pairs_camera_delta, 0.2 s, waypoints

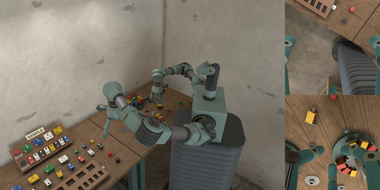R 117 47 1761, 2 84 54, -8 54 -83, 37, tips 0 -27 147, 23 13 147, -23 14 146. L -135 173 1159, 2 83 55, -29 -52 80, 142, tips 0 82 147, 71 -41 147, -71 -41 147. Base. Camera 1159, -2 -84 -55

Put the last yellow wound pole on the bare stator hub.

R: position x=+19 y=-15 z=+68 rotation rx=+0.8 ry=+15.3 rz=+10.4 grip=+1 thumb thumb_x=+0 thumb_y=+0 thumb_z=+0 index index_x=+0 index_y=+0 index_z=-1 middle middle_x=+0 middle_y=+0 middle_z=+0 | L: position x=+0 y=+0 z=+0 | base forward=+0 left=+0 turn_left=+0.0
